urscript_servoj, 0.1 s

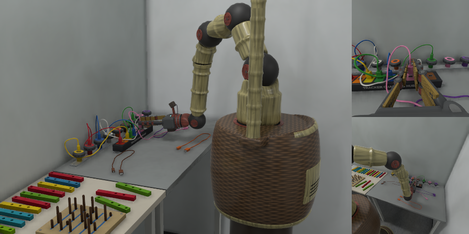R joints 32 39 60 71 138 75 6, 699 -197 73, 98 17 -14, 17 -99 1, 16. Torso joints 291. Base. Camera -595 1581 734, 51 -81 -28, -85 -53 0
servoj([0.5508, 0.6855, 1.0508, 1.2439, 2.4001, 1.3111, 0.1010])
rq_move(225)
set_torso([0.291])
set_base([0.000, 0.000, 0.0000])

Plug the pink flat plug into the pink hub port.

servoj([0.5511, 0.6929, 1.0537, 1.2379, 2.4018, 1.3167, 0.0908])
rq_move(255)
